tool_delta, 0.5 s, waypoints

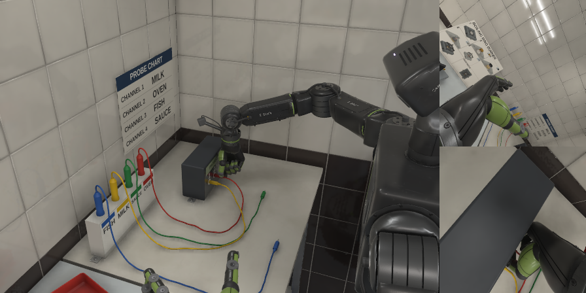R 12 755 1150, -22 82 -52, 30 57 77, 0, tips 17 36 106, 19 56 108, 7 45 63, -10 43 56, -22 41 51. L -35 419 414, -24 -13 96, 97 -11 22, 96, tips 15 12 123, 21 -106 124, 4 -106 125, -13 -107 122, -28 -104 102. Base. Camera 797, 0 48 88, 100 -1 0

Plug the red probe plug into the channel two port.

R500499499500500500508t499494501i499505500m500500500r500499501l500500500 L500501499500500500500 B500500499
